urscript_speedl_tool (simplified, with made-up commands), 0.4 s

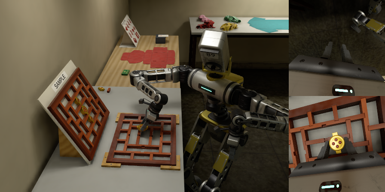R -29 972 1425, -50 87 3, 5 -1 100, 46. L 401 931 1114, 0 100 0, 44 0 90, 29. Base. Camera 1028, -1 48 88, 100 2 0

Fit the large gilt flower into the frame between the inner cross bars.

right: speedl(in_tool([-0.026, -0.090, -0.016, -0.05, 0.00, 0.09]), a=5)
right: rq_move(172)
left: speedl(in_tool([0.000, 0.000, 0.000, 0.00, 0.00, 0.00]), a=5)
left: rq_move(188)
set_base([0.000, 0.000, 0.000])
